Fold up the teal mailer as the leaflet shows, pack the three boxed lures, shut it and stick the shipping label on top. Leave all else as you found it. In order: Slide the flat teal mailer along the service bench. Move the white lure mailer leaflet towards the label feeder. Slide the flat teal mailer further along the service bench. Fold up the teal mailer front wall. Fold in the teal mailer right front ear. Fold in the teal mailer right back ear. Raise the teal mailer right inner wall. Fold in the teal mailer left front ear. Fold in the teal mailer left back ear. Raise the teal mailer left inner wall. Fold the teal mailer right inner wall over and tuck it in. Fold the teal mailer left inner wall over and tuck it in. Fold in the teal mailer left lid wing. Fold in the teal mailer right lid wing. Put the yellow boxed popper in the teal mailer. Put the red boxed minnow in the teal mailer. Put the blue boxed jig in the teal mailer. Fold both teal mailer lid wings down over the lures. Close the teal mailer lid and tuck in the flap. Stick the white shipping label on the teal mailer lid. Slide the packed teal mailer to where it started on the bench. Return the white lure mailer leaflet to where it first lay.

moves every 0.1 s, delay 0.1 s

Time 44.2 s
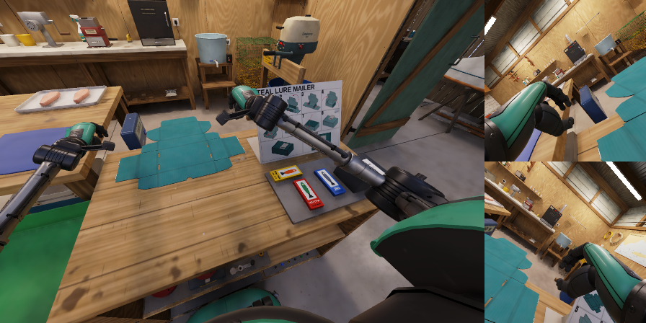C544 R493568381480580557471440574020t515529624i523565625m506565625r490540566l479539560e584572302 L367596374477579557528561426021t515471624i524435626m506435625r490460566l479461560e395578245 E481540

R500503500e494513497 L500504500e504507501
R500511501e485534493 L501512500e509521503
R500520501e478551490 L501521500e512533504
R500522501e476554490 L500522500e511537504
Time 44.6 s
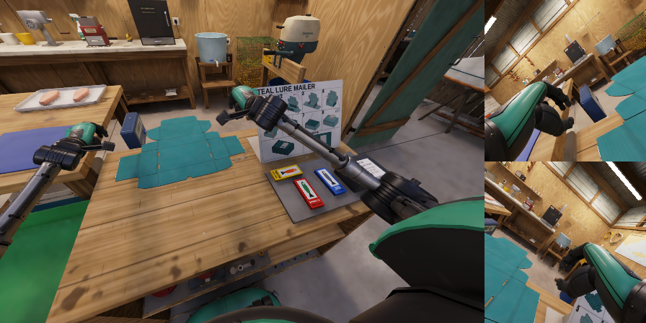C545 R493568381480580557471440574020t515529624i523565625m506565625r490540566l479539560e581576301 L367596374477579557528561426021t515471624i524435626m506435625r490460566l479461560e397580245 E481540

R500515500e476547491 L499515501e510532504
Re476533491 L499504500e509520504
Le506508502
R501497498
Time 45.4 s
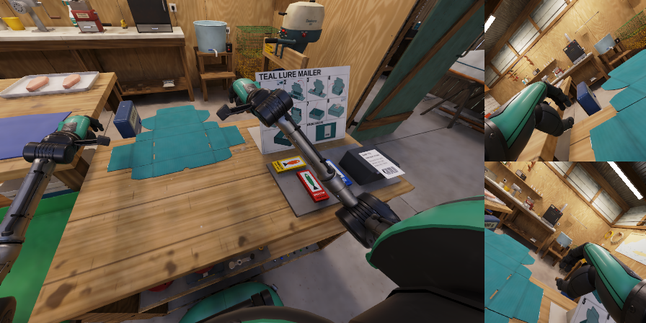C546 R494566378480580557471440574020t515529624i523565625m506565625r490540566l479539560e572588293 L368595371477579557528561426021t515471624i524435626m506435625r490460566l479461560e403584244 E481540

E539505
E564508
E573509
E559507
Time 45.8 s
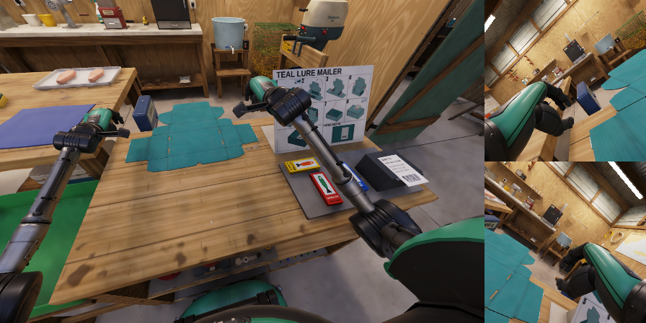C548 R518566377489580559484440578020t515529624i523565625m506565625r490540566l479539560e581587280 L393594390487579560515561423021t515471624i524435626m506435625r490460566l479461560e406584259 E491541

hold
hold
hold
hold
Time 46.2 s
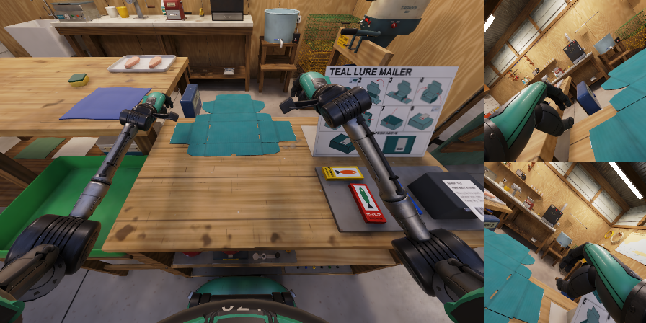C549 R541565372499580560496440580020t515529624i523565625m506565625r490540566l479539560e587587267 L419594405496579561503561421021t515471624i524435626m506435625r490460566l479461560e412584273 E500542

hold
hold
R500502503 L503501500
R500514515 L517507502
R499528529 L532515504500499500500
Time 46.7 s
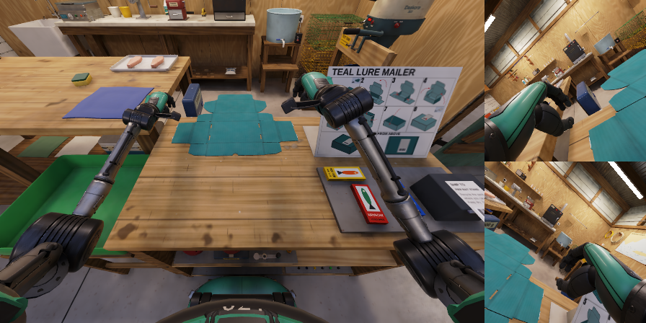C549 R541568374499580560497440580020t515529624i523565625m506565625r490540566l479539560e587587267 L422595406497579561503561421021t515471624i524435626m506435625r490460566l479461560e414584274 E500542

R499537537 L540520506
R499538539 L538519506500499501500
R499537538501501500500 L525511503
R499536537
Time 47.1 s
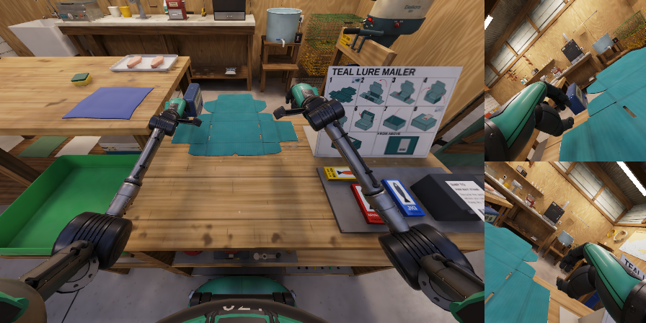C549 R541583390499580560497440580021t515529624i523565625m506565625r490540566l479539560e580588271 L436602408495579561503561421021t515471624i524435626m506435625r490460566l479461560e426588275 E500542

R498536537
R498536538
R499536538
R499535536 L500501501
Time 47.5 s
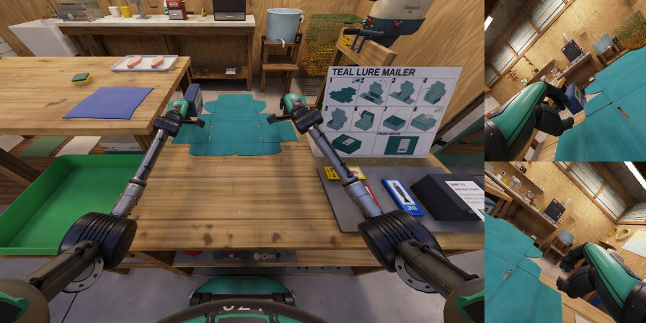C549 R540597404499580560497440580021t515529624i523565625m506565625r490540566l479539560e573587276 L437602408495579561503561421021t515471624i524435626m506435625r490460566l479461560e427588276 E500542

R499527523 L500506501
R499518509 L500510501
R501512501 L500511500
R500510499 L501509500
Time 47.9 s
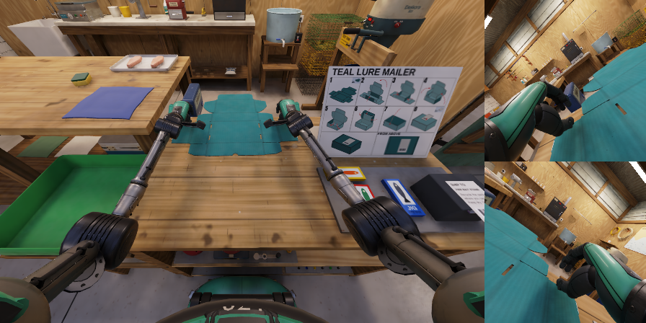C549 R540607412499580560497440580021t515529624i523565625m506565625r490540566l479539560e565584282 L436605408495579561503561421021t515471624i524435626m506435625r490460566l479461560e427588276 E500542

R500508500 L500509500
R500508500 L500508500
hold
Rt499497501 Lt500502501
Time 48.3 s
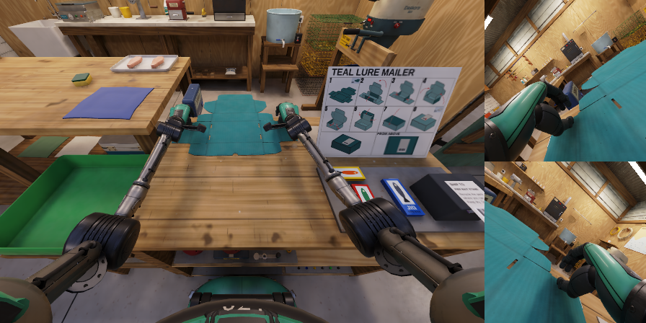C549 R540610412499579561497439579017t515533623i523565625m506565625r490540566l479539560e564585282 L436608408495579562503562421018t515468623i524435626m506435625r490460566l479461560e428589276 E500542

Rt499495502 Lt500504501
Rt499494502 Lt500505501
R501503502t500493502 L500503502
R499499505499500500500t500492502 L500498505499500500500t500506501
R498495509 L500494510t500506502
R498497517t500493501 L500496518t500505501
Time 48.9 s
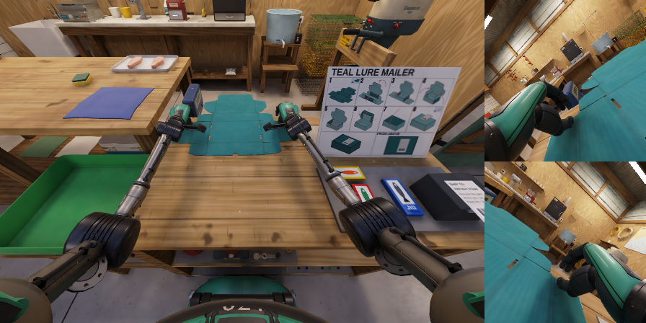C549 R540609412499580560497440580019t515531624i523565625m506565625r490540566l479539560e564584283 L436608409495579561503561421020t515470624i524435626m506435625r490460566l479461560e428588277 E500542

R498500522t500496501 L501500521t500499500
R497505517 L502505516
R497507508 L503507508
R497508498t500499500 L504506499t500498500
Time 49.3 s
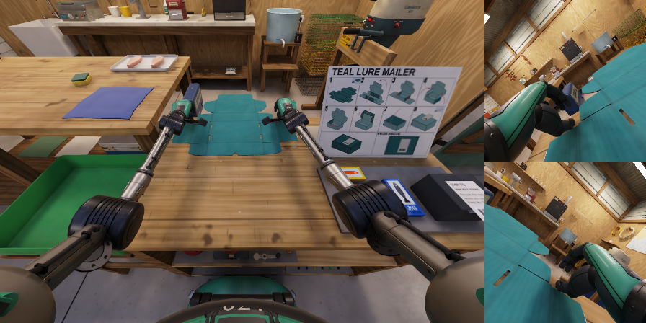C549 R538609419499580560497440580023t515526625i523565625m506565625r490540566l479539560e559577289 L437608416495579561503561421023t515473625i524435626m506435625r490460566l479461560e431582283 E500542

R496507492 L504504493
R494505485 L500504486t501502500
R494503478t502493501 L495502480
R493503475500501500500 L493501477500501500500t500506501
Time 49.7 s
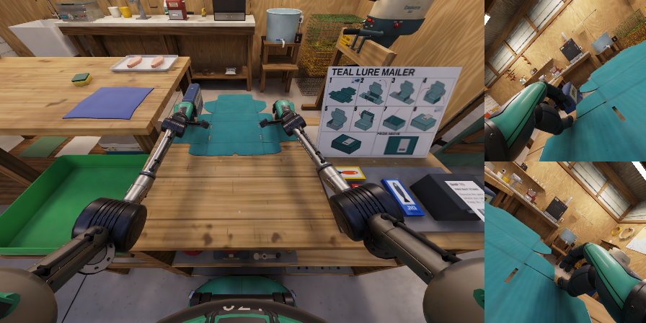C549 R536610415499580560497440580017t514533624i523565625m506565625r490540566l479539560e559583284 L437609412495579561503561421016t515466623i524435626m506435625r490460566l479461560e430587278 E500542

R493502475t502491501e508518479 L491501477t500507501
R490502469t502490502e514517477 L488501472t500507501
R487503462499501500500e515520472 L486502465
R485504457t500491502e510522468 L484502460t499507501
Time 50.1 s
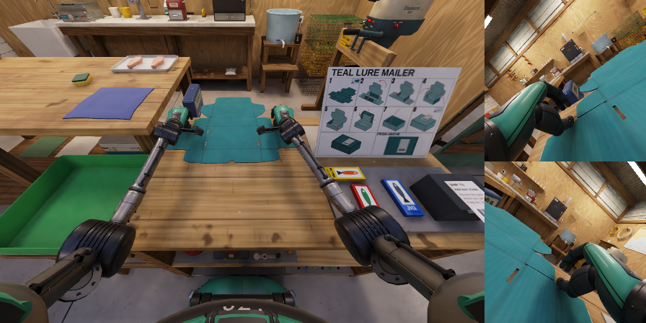C549 R533610406500579561498439579019t516531624i523565625m506565625r490540566l479539560e563589278 L434609404496579561502562421019t516469624i524435626m506435625r490460566l479461560e425591271 E500542

R484504456t500490502e505521467 L484502459500501500500
R484503456500501500500e503519466 L483501460t499507502
R485504458 L485502461t499507502
R488504465t500490501 L488502468499501500500
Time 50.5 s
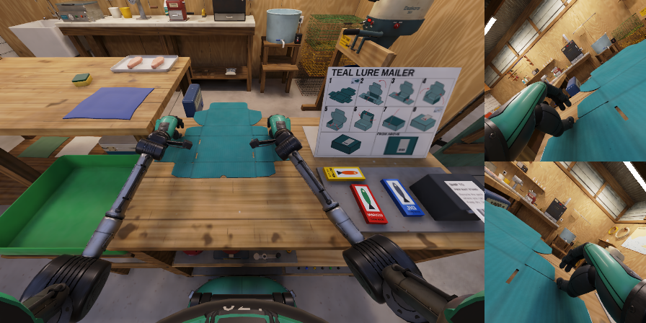C549 R527610389500579561499439579019t516530624i523565625m506565625r490540566l479539560e566597265 L428608387496578562502562422020t516470624i524435626m506435625r490460566l479461560e416596256 E500542

R491504473499501499500t500489501 L491502475
R492504477t500489502 L492503480t499507501
R492504479t500489502 L492503481
R495503486t500488502 L495502488
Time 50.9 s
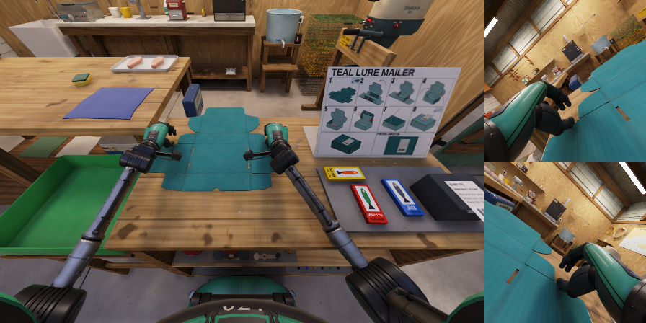C549 R523610376501579561499439579019t515530624i523565625m506565625r490540566l479539560e565601255 L424608376497579562501562421020t516470624i524435626m506435625r490460566l479461560e410597245 E500542

Lt498507501
R500499501 L499498502t498507501
R500494504t500488502 L500492504
R500482500t499489502 L500480500
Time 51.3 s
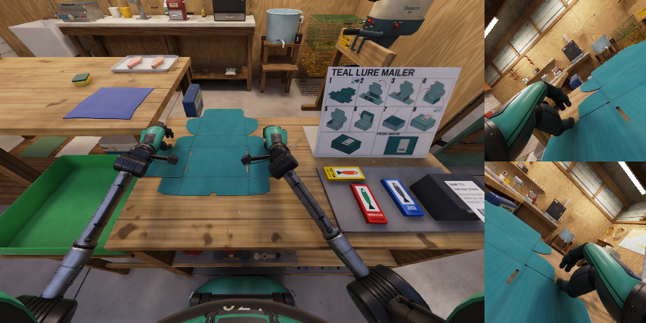C549 R522610373502579561499439579021t515529624i523565625m506565625r490540566l479539560e565602253 L423608373497579562501562421022t515472625i524435626m506435625r490460566l479461560e408597242 E500542

R500473494 L500471495t500499500e487492501
R500477494t500504499 L500478494t501495499
R500490497t500509498 L500491497t501495499
Rt500509498
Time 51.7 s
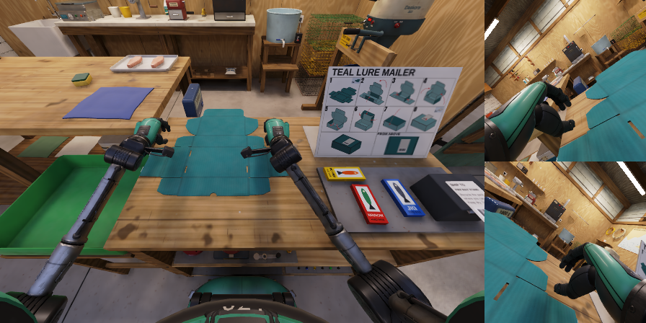C549 R522601372502580560499440580028t515522626i523565625m506565625r490540566l479539560e566601255 L423599372497579561501561421024t515474625i524435626m506435625r490460566l479461560e405595243 E500542

Lt500498500
hold
hold
R500496499e495499497 L500496500
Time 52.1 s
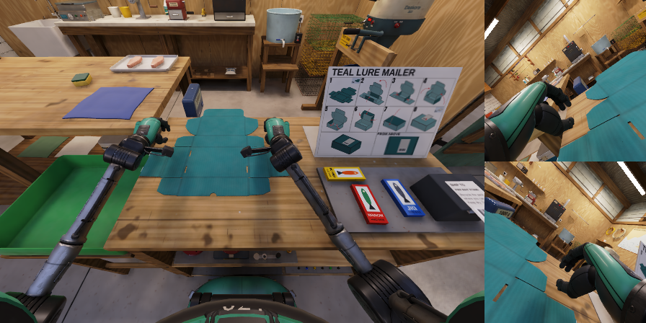C549 R522601372502580560499440580021t515528624i523565625m506565625r490540566l479539560e566601255 L423599372497579561501561421021t515471625i524435626m506435625r490460566l479461560e404594243 E500542

R500488500e481495491 L500488500501500500500e508494499
R500480500e471488487 L500480500e513488498
R500478499e469482486 L500478499e514484498
R501482499e471482487 L500483499e511484499
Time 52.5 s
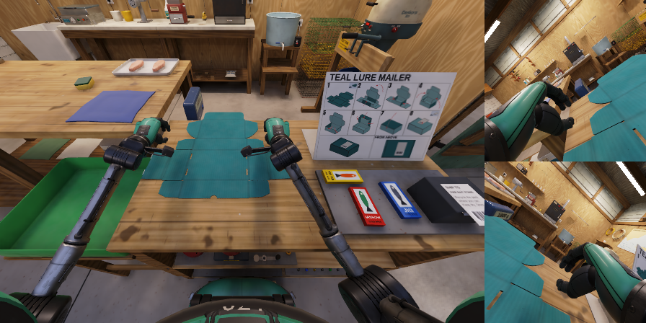C548 R522600374501580560499440580021t515528624i523565625m506565625r490540566l479539560e560603253 L423598373497578562501562422021t515471625i524435626m506435625r490460566l479461560e407596244 E500542

R501491500e474488489 L501491500e510490499
R500499500e481496492 L500499500499500500500e507498499
L500502500e504502500
hold
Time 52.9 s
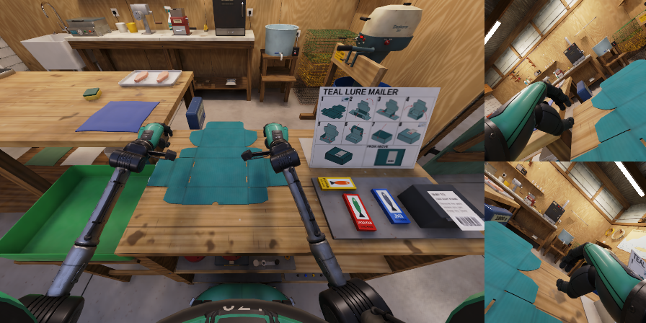C547 R522603376501580560499440580021t515528624i523565625m506565625r490540566l479539560e549604252 L423600376497579562501562421021t515471625i524435626m506435625r490460566l479461560e411598246 E500542

R500499500
hold
R507497501e509500503 L507500508
R522492503e531498508 L520501526
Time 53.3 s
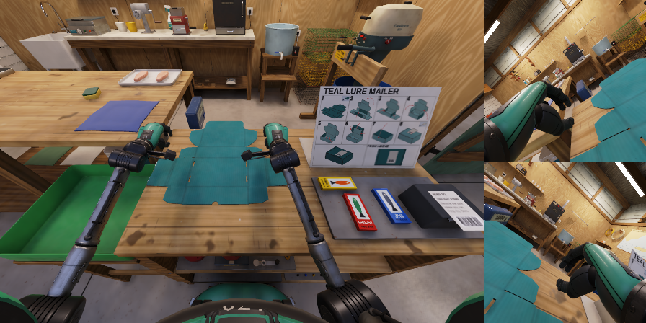C547 R522603376501580560499440580021t515528624i523565625m506565625r490540566l479539560e549604252 L423600376497579561501562421021t515471625i524435626m506435625r490460566l479461560e411598246 E500542

R536488506500500501500e549494512 L531502541
R542487507e549491511 L537502546
R542487506499499501500 L538502546
R539486505 L537501545500501500500e525483543
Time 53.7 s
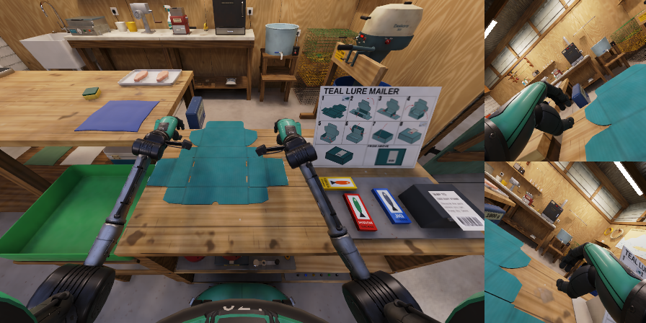C547 R536598378501580560500440580021t515528624i523565625m506565625r490540566l479539560e568601256 L435602392497579561501561421021t515471625i524435626m506435625r490460566l479461560e425597264 E500542

R531488504 L529501536e513481536
R517493503 L514500519e505488519
Le502497505
hold
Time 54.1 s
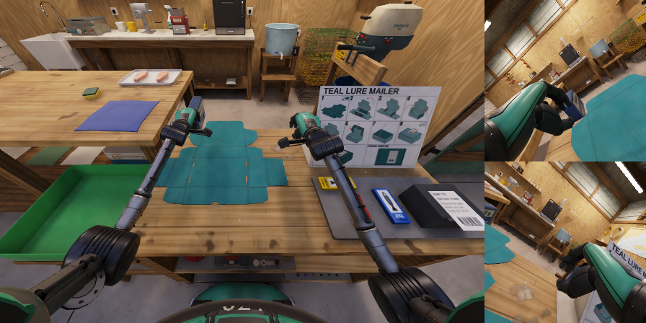C547 R547594380500580560499440580021t515528624i523565625m506565625r490540566l479539560e575599257 L445602405497579561500561421021t515471625i524435626m506435625r490460566l479461560e428592274 E500542

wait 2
L500500500
hold
L500500500
hold
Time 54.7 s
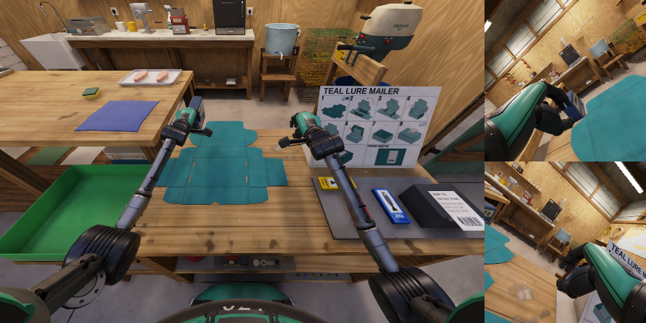C547 R547594380500580560499440580021t515528624i523565625m506565625r490540566l479539560e575599257 L445602405497579561500561421021t515471625i524435626m506435625r490460566l479461560e429592274 E500542

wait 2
B495503500
B485509500
B474516500
B465522500
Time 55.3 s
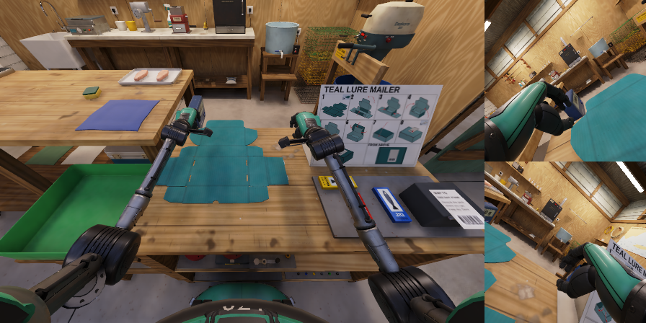C547 R547595380500581559500441581021t515528624i523565625m506565625r490540566l479539560e573599254 L444603404497579561500561421021t515471625i524435626m506435625r490460566l479461560e427591271 E500542

L497496496 B459526500
B455528500
B455528500
B457527500
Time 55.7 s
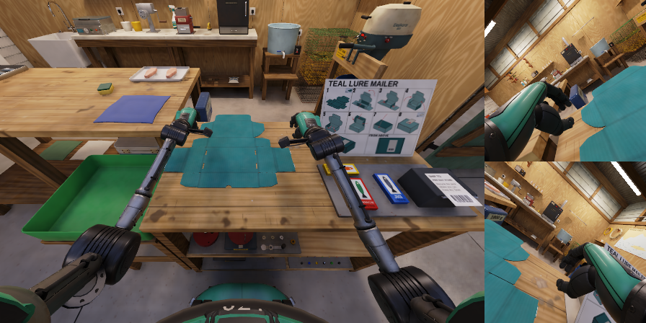C547 R547594380500580560499440580021t515528624i523565625m506565625r490540566l479539560e575599257 L445602405498579561500561421021t515471625i524435626m506435625r490460566l479461560e429592274 E500542

B463523500
B472518500
B482511501
hold
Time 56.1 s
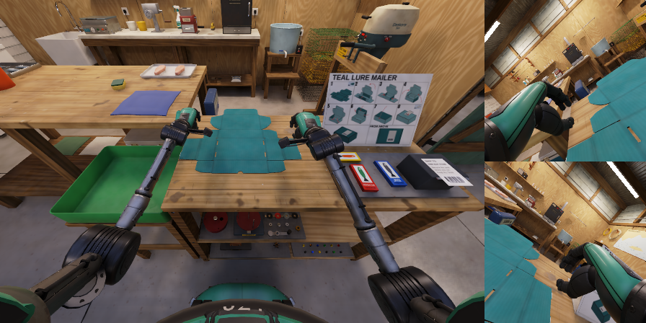C546 R547594381500580560499440580021t515528624i523565625m506565625r490540566l479539560e575599258 L445602405498579562501562421021t515471625i524435626m506435625r490460566l479461560e429592275 E500542

hold
hold
hold
hold
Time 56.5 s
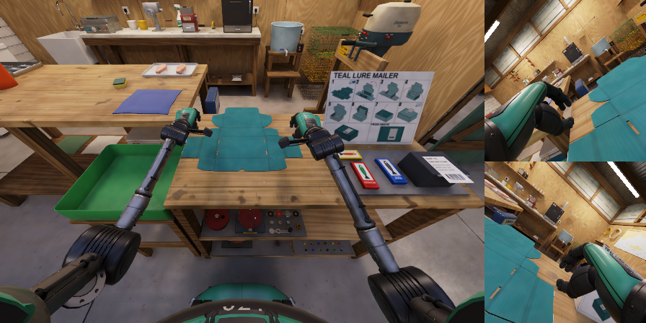C547 R547595380500580560499440580021t515528624i523565625m506565625r490540566l479539560e574599256 L445603405497579561500561421021t515471625i524435626m506435625r490460566l479461560e428592273 E500542

hold
hold
hold
E500502
